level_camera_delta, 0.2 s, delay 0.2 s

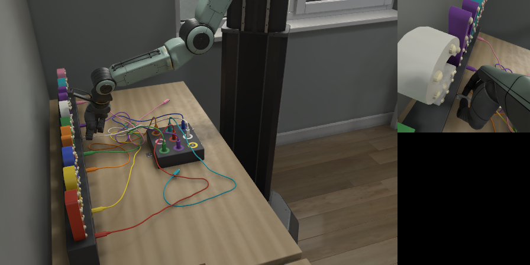R -406 794 1206, -19 90 -39, -23 34 91, 0, tips 22 42 128, 25 67 131, 8 54 76, -14 52 67. Base. Camera 840, 0 53 85, 100 1 0

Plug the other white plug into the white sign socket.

R489498496500500500500t505519490i504483489m500500500r500500500 B500500500
